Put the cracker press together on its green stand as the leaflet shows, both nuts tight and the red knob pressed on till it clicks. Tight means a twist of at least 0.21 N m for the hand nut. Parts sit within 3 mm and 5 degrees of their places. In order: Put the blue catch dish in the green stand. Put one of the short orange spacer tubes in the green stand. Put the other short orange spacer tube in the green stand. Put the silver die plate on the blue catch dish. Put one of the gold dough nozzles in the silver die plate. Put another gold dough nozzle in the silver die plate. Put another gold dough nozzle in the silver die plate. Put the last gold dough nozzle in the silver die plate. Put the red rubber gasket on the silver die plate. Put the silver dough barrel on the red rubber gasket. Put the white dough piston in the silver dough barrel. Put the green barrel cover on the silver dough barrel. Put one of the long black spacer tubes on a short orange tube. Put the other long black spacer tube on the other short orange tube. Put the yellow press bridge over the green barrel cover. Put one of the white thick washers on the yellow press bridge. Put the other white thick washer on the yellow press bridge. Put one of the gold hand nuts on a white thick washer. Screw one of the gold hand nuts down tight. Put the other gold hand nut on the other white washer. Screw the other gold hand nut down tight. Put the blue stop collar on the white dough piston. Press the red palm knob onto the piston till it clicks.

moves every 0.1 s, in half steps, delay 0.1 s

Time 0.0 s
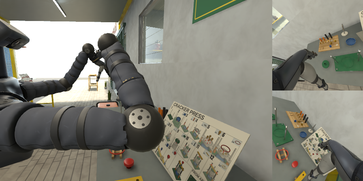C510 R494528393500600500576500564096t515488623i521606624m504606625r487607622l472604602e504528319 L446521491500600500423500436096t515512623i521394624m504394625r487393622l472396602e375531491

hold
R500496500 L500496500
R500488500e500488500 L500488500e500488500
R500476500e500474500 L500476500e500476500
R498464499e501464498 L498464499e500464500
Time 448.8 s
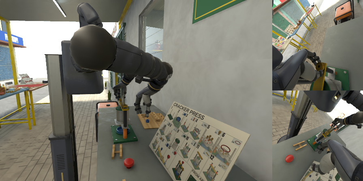C510 R508551408500600500443500582043t514518624i524576626m506576625r490540566l479539560e478488329 L471556497500600500580500440023t516472624i524433625m505435624r490460559l478460553e495480551

L500500500500542500500r500499498e513492471
L500502502500544500500i498517495l500499499
L502500502500544500500
L502500502500544500500t495470487m501511495r499498499
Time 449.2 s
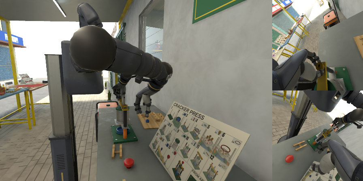C510 R508551408500600500443500582043t514518624i524576626m506576625r490540566l479539560e478489329 L471556497500600500560500420022t521471624i524432625m505437624r490458556l478458551e497479545

L504500504500544498500t495470488i497519494e509490473
L508500505500540498500
L510500505500526500500
hold
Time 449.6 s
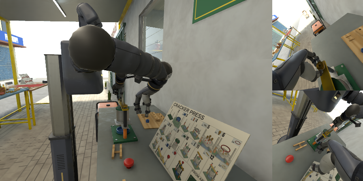C510 R508550407500600500443500582043t514518624i524576626m506576625r490540566l479539560e478489329 L470556497500600500536500407020t517470624i523431626m505439624r490457556l478458551e499478539

Li499520493m501508496
hold
Lt497477492i499515496m501506498
Lt499492498i499505499m500503499
L508498503t500501500i499499500m499500500
Lt500502500i500498500m499498500
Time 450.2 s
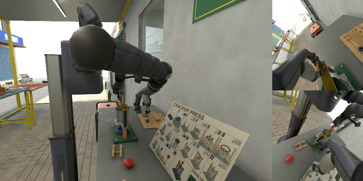C510 R508550408500600500443500582043t514518624i524576626m506576625r490540566l479539560e478489329 L470556497499600500529500404023t517472624i522431625m505437624r489457556l478458551e499478539

L508500501500496498500t500502500i500497500m500497500
L506500501500464498500t500503499i500496500m500497499
L502500500500432500500t499509500i501492500m501490500r500502504l501502503e486504541
L500500500500418500500i501496500m502489500r500501503l500501503
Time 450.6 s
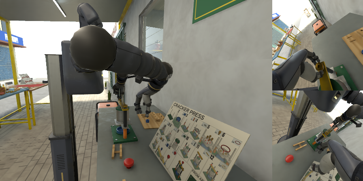C510 R508551408500600500443500582043t514518624i524576626m506576625r490540566l479539560e478489329 L471555497500600500546500411030t517475624i522427626m504432624r489457556l478458551e499478541

L502500502500422500500t499506501i501499500r500502507l501502505
L500500502498452500500m501497501r500500504l500501502
L500500500498484500500m500501501l500500502
Lt499500500r500500502l500500502
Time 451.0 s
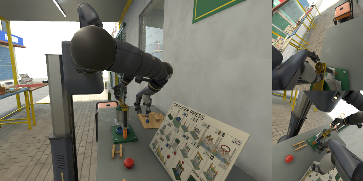C510 R508551408500600500443500582043t514518624i524576626m506576625r490540566l479539560e478489329 L472556498500600500580500441044t516482624i523424626m506423625r490459562l478460556e495480551

L498498498t499495500i501505500m500504500r500501504l501501504
Lm500505500
L500500502t500495500i500505500m500505500
Lt500496500i500506500m500505500
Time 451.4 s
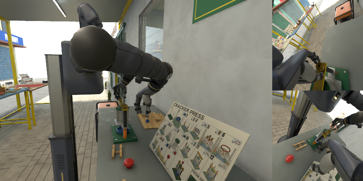C510 R508551408500600500443500582043t514518624i524576626m506576625r490540566l479539560e478489329 L472555497500600500580500441035t515478624i524428626m506427626r490460566l479461560e495480551

Lt500496500i500506500m500505500
Lt500496500i500506500m500505500
Lt500495500i500501500m500505500
Lt500495500m500501500
Lt501488497i499508498m500506498r500500499l500500499
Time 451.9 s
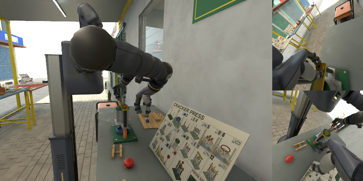C510 R508551408500600500443500582043t514518624i524576626m506576625r490540566l479539560e478489329 L471555497500600500580500441026t515474625i524432626m506433626r490460566l479461560e495480552

Lt502479493i498514496m500510495r500500497l501500497
Lt502477492i498516496m500512495
L500502500t502477492i497516495m500513495r500500497
Lr500500497l501499497
hold
Lt502474491i497517495m499513495r500500497
Lt503470488i497519494m499515494r500499497l500500498
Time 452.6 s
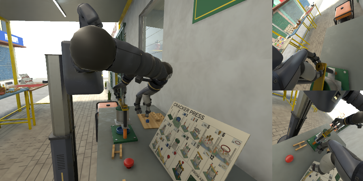C510 R508551408500600500443500582043t514518624i524576626m506576625r490540566l479539560e478489329 L471556497500600500580500441023t515472624i524434626m506434625r490460561l479460555e495480551

Lt503467486i497520493m499516493l500500498
Lr500499497l500500498
Lt503471489i497519494m500514494l500499498
Lt503470488m501515494r500499498
L500502500500502500500t503468487i497520493m501516493
L500502498500516500500r500499499l500499499
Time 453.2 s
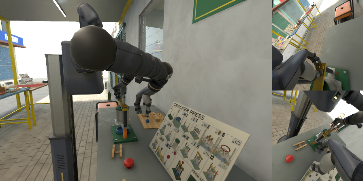C510 R508551408500600500443500582043t514518624i524576626m506576625r490540566l479539560e478489329 L472556497500600500580500441022t515471624i524434626m505435625r490459557l479460552e495480552

L500502498500534500500r500499499e513492473
L500502500500542500500
L502502500500544500500
L504502500500544500500t497467486i497521493m499514494
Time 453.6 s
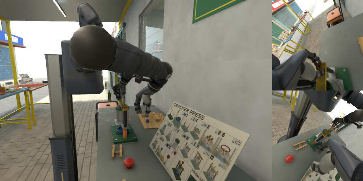C510 R508550408500600500443500582043t514518624i524576626m506576625r490540566l479539560e478489329 L471556497500600500567500426022t520472624i524434626m506436625r490457556l478459551e497479547

L504502502500544500500
L506502501500546500500t492468487m500512495e509490469
L504502500500542500500
L502500498500526498500t490469487
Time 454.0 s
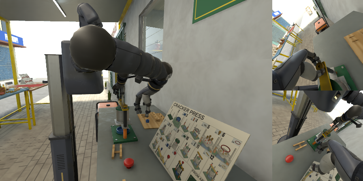C510 R508551408500600500443500582043t514518624i524576626m506576625r490540566l479539560e478489329 L471556497500600500540500408021t524471624i524433626m505437625r490457556l478459551e499478541

Lt489470487i497519493m501515493
L498500498500504500500
hold
Lt495477492i497514496m500512495
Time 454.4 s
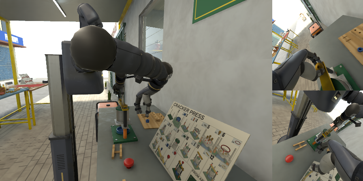C510 R508551408500600500443500582043t514518624i524576626m506576625r490540566l479539560e478489329 L472556497500600500530500405020t523470624i526435626m505435625r490457556l478459551e499477539

Lt496492498i499504499m500504499
L498498498t500501500i500499500m500499500
Lt499502500i500498500m500498500
L498500498500496500500t499503500i500497500m500497500
L500500500500466500500t499504500i499497500m500496500
L500500500500432500500t495511500i499490499m501490499r500500503l500500503
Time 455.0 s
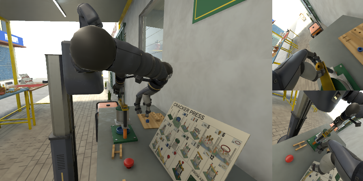C510 R508551408500600500443500582043t514518624i524576626m506576625r490540566l479539560e478489329 L471555497500600500530500404025t524472624i526432626m505432626r490457556l478459551e499477539

L500500502500418500500t494509501i499491499m501493500r500501504l500501503e480506554
L502500502500422500500t494506500i498494499r500502507l501502506
L502498502500452500500t496502500i499500500m501500500r500501504l500501503
Lt497500500r499499504
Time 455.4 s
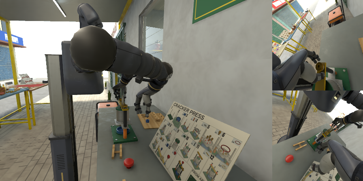C510 R508551408500600500443500582043t514518624i524576626m506576625r490540566l479539560e478489329 L472555497500600500576500435044t518482625i525422625m506424625r490459560l478460554e495479549

Lr500500502l500500502
Lt499495500i500504500m500504500r500501503l501501504
Li500505500m500505500
Lt500495500i500505500m500505500
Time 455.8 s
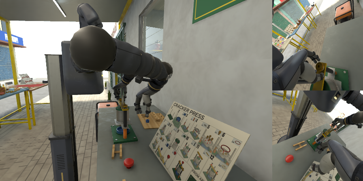C510 R508551408500600500443500582043t514518624i524576626m506576625r490540566l479539560e478489329 L472555497500600500581500441042t515481625i524425625m506425625r490459564l478461558e495479551

Lt500496500i500505500m500505500
Lt500496500i500505500m500505500
Lt499496500i500505500m500505500
Lt499496500i500506500m501500500
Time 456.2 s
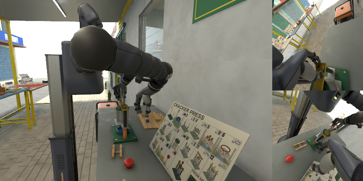C510 R508551408500600500443500582043t514518624i524576626m506576625r490540566l479539560e478489329 L472555497500600500580500441029t516476625i524431626m506431625r490460566l479461560e495479551

Lt500495500i499500500m500499500
Lt500494499i499504499m500504499
Lt502482495i498510497m499511497r500500498l500500498
Lt502477492i498515496m499514495r500500497l501500497
L498502500
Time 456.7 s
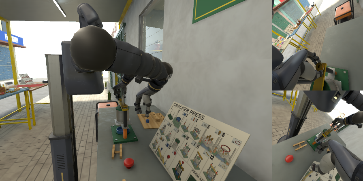C510 R508551408500600500443500582043t514518624i524576626m506576625r490540566l479539560e478489329 L472555497500600500580500441025t515472625i524432626m506433626r490460565l479461559e495479551

L500504500t502476492i498515496m500514495r500500497l501499497
Lt502475491r500500497
Lt503472490i498517495m500514495l500500498
L500502500t503469487i497518494m500516493r500500497l500500498
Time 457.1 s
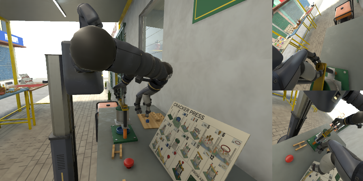C510 R508551408500600500443500582043t514518624i524576626m506576625r490540566l479539560e478489329 L472555497500600500580500440023t515472624i524434626m506434625r490460562l479460556e495479551

Lt503467486i497519494l500500498
Li496518494r500499497l500499498
Ll500499498
hold
L500502500500502500500r499499498
L500502500500518500500l500499499
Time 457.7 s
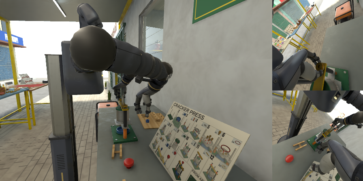C510 R508551408500600500443500582043t514518624i524576626m506576625r490540566l479539560e478489329 L471555497500600500580500441022t516471624i524434626m507435625r490459557l479459552e495479551

L500502500500534500500
L500502500500542500500m499516493r500498499e513494469
L502502500500544500500
L502502502500544500500
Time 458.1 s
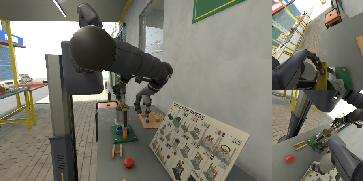C510 R508550408500600500443500582043t514518624i524576626m506576625r490540566l479539560e478489329 L471555497500600500564500423022t521471624i523433626m506436625r490458556l478458551e497479547

L504502502500544500500t495468487i498521493m500514494
L504502502500544500500
L504502500500542500500t491468486i498520493e507490469
L502502498500526500500t489468486
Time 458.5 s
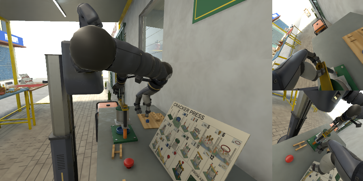C510 R508551408500600500443500582043t514518624i524576626m506576625r490540566l479539560e478489329 L471556497500600500537500407021t524471624i524433626m505436625r490457556l478458551e499479541

L500502496500510500500
Lt488470487
L498500498
Lt494477492i498514496m501512496
Lt496492498i499505499m501504499
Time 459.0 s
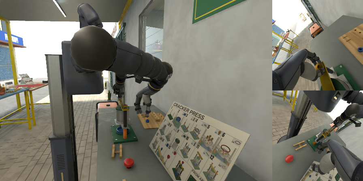C510 R508551408500600500443500582043t514518624i524576626m506576625r490540566l479539560e478489329 L472556497500600500530500405020t524470624i524434626m505435625r490457556l478458551e499477539

Lt500501500i500499500m500499500
L498500498t500502500i500498500m500498500
Lt499503500i500497500m500497500
Lt499504500i500497500m500496500
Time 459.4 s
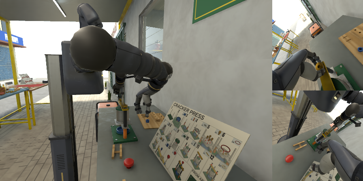C510 R508551408500600500443500582043t514518624i524576626m506576625r490540566l479539560e478489329 L471556497500600500529500404025t525472624i525431626m505433626r490457556l478458551e499477539

Lt494510500i499492499m501491499r500502504l500501501
Lt493509500l501502505
Lt493506501i499496500m501495500r500502507l500501504
L500496500t495502500i500501500m501500500r500500504l500501503
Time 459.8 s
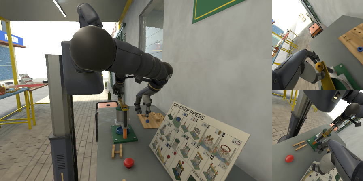C510 R508551408500600500443500582043t514518624i524576626m506576625r490540566l479539560e478489329 L471556497500600500529500404042t519481624i524424625m505424625r490459559l479460554e499477539

L500482500i500502500r500500502l500500502
L504468502500498500500r500500502
L517470510500488500500r500500502l500500502
L534482520500476500500
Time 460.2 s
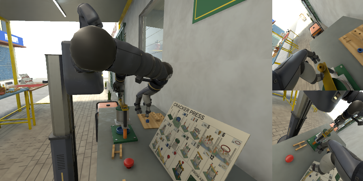C510 R508551408500600500443500582043t514518624i524576626m506576625r490540566l479539560e478489329 L472551497500600500531500405041t516482624i524425625m506425625r490459563l478460557e499475540

L546504525500468500500r500500502l500500502
L551524529500464500500
L553536529500464500500l501500501
L552542527500464498500r500501501l501500501e489522531
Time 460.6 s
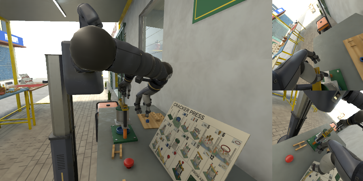C510 R508551408500600500443500582043t514518624i524576626m506576625r490540566l479539560e478489329 L482553503499600500553500415041t516482624i524425625m506425625r490459565l478460559e494475550

L552544525500462498500
L552546527500462498500l500501501
L552550527500462500500
L551552529500464500500
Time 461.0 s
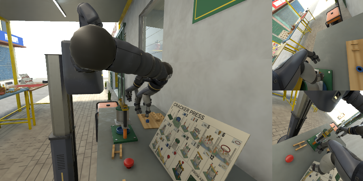C510 R508551408500600500443500582043t514518624i524576626m506576625r490540566l479539560e478488329 L492562508500600500573500432041t516482624i524425625m506425625r490460566l479461559e492481557

L551554529500464498500
L552556527500462498500e497532506
Re500502500 L552558525500462500500e500534500
L554560526500464498500e500540498
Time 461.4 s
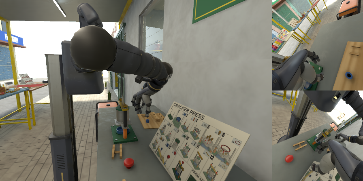C510 R508551408500600500443500582043t514518624i524576626m506576625r490540566l479539560e478489329 L505576516500600500591501459041t516482624i524425625m506425625r490460566l478461560e491490559

L552564527500464498500e503546492
L552566527500464498500e503548488
L548566527500466498500e504550484
L540564522500470498500e502548482
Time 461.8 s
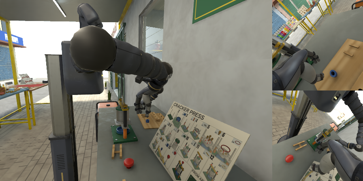C510 R508551408500600500443500582043t514518624i524576626m506576625r490540566l479539560e478489329 L517590522499600500599501486041t516482624i524425625m506425625r490460566l478461560e492500557

L529552513500480498500e502540480
L515538508500488498500e501528486
L506520503
hold
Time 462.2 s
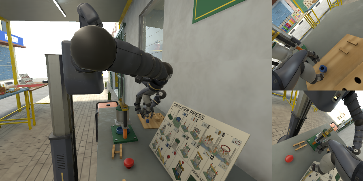C510 R508551408500600500443500582043t514518624i524576626m506576625r490540566l479539560e478489329 L522601525500600501600500500041t516482624i524425625m506425625r490460566l478461560e492509553

hold
L500500500
hold
L500500500
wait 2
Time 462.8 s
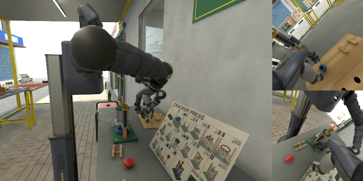C510 R508551408500600500443500582043t514518624i524576626m506576625r490540566l479539560e478489329 L522601525500600500600500500041t516482624i524425625m506425625r490460566l478461560e492509553

L500510500
L500522500
L500528500
L502524500t499497500i500504500m500503500
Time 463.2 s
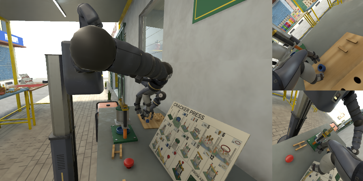C510 R508551408500600500443500582043t514518624i524576626m506576625r490540566l479539560e478489329 L522604525500600500600500500041t516482624i524425625m506425625r490460566l478461560e492511552

L500516500t499496500i500505500m500504500
Lm500504500
L500502500t500496500i500505500m500504500
L500500500i500505500m500504500
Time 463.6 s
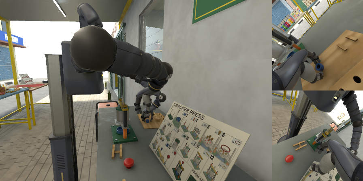C510 R508551408500600500443500582043t514518624i524576626m506576625r490540566l479539560e478489329 L523607525500600500600500500033t515478624i524430625m506429625r490460566l478461560e492514551

Lt500497500i500505500m500504500
Lt500497500i500505500m500504500
Lt500497500i500505500m500504500
Lt500496500i500505500m500504500
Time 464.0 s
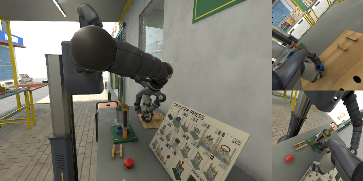C510 R508551408500600500443500582043t514518624i524576626m506576625r490540566l479539560e478489329 L523607525500600500600500500025t515475624i524436625m506434625r490460566l478461560e492514550

Lt500501500i500500499m500504500
L500498500i500499499m500504500
L500490500m500504501
L500482500t500498500m500499500
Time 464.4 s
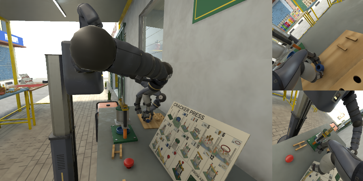C510 R508551408500600500443500582043t514518624i524576626m506576625r490540566l479539560e478489329 L523607525500600500600500500024t515476624i524436625m506438625r490460566l478461560e492514551

L500478500t501493499i499502500m500501499r500500499l501499499
L498478500t501492499i499503500r500500497l501500497
Lt501493499m500503499
L500496500t500493499i500505499m500504499r500500497l501500497
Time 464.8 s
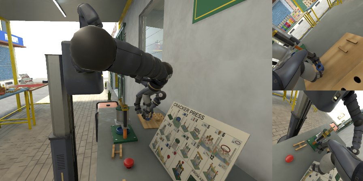C510 R508551408500600500443500582043t514518624i524576626m506576625r490540566l479539560e478489329 L522602524500600500600500500022t515474624i523436625m506438625r490460565l479461559e492511553

Lt500491498m500504498r500500497l501500497
Li499506498r500500497
L500498500t501489497i499507498m500506498r500500497l500500498
L496484498500502500500r500500497l500500498e504484502
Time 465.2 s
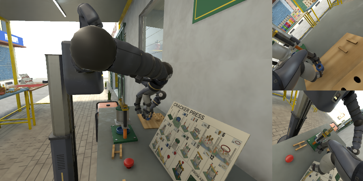C510 R508551408500600500443500582043t514518624i524576626m506576625r490540566l479539560e478489329 L523602524500600500600500500020t515473624i524437625m506439625r490460561l480461555e492511553

L489468491500504500500t501488497l500500498
L480452480500508500500r500499498l500499498
L471438471502512500500
L462426462502514500500t502487497i499507498r500499498e501448514
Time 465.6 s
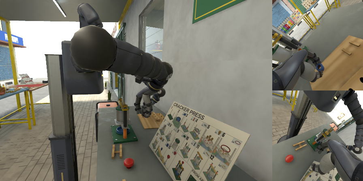C510 R508551408500600500443500582043t514518624i524576626m506576625r490540566l479539560e478489329 L519594521501600501600499495020t515473624i524437625m507439625r491460558l479460552e492506555

L454420455502516500500t502486497r499499499l500499499e501444510
L451420451504518500500t502485496i499508498m499506497r499499499e504448500
L449420449504520500500r499499499l500499499e507452493
L449422449502520500500r500498499l500499499e507452487
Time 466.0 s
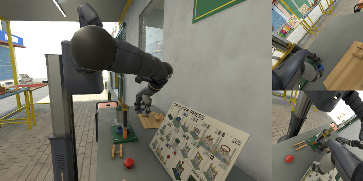C510 R508550408500600500443500582043t514518624i524576626m506576625r490540566l479539560e478489329 L509576511502600503598499482020t515473624i524437625m506440625r490459557l478459551e492494557

L449424449502520500500m500506498e510456479
L447424446504520500500e511456475
L445424446504520500500e511454469
L445426446502520500500e512456461
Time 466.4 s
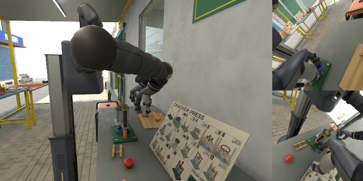C510 R508551408500600500443500582043t514518624i524576626m506576625r490540566l479539560e478489329 L498559500503600505594499466020t515473624i524437625m506439625r490457556l478458551e494483553

L445428444502522500500e513456455
L443430444504522498500
L441434444504522498500
L442444442502522500500
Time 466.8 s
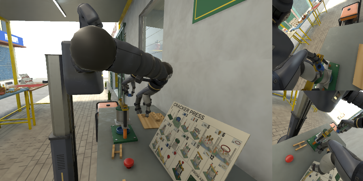C510 R508551408500600500443500582043t514518624i524576626m506576625r490540566l479539560e478489329 L486543487506600507587498451020t515473624i524437625m507439625r490457556l478458551e497473543

L447458446502520500500e509468431
L463488464502514498500
L480514482500508500500
L492516495
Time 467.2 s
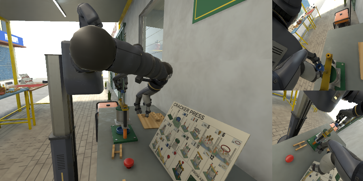C510 R508551407500600500443500582043t514518624i524576626m506576625r490540566l479539560e478489329 L476537477508599508580498440020t515473624i524437625m507439625r490457556l478458551e499467530

hold
hold
hold
hold
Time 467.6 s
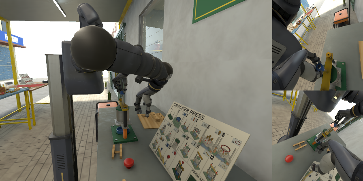C510 R508551408500600500443500582043t514518624i524576626m506576625r490540566l479539560e478489329 L476538477508599508580499439020t515473624i524437625m507439625r490457556l478458551e500468528

hold
hold
hold
L500500500504500498500t502486497i498509497
